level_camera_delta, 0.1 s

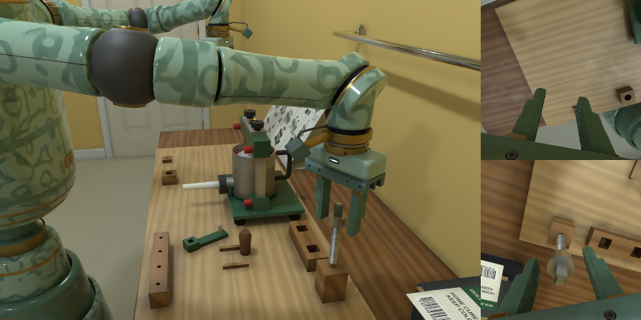R 151 321 509, 0 100 0, -62 0 78, 50. L -63 220 1123, 0 100 0, -38 0 -92, 36. Base. Camera 485, 0 39 92, 100 1 0

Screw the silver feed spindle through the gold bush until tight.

R500502499500500500500 L500500500 B500500500
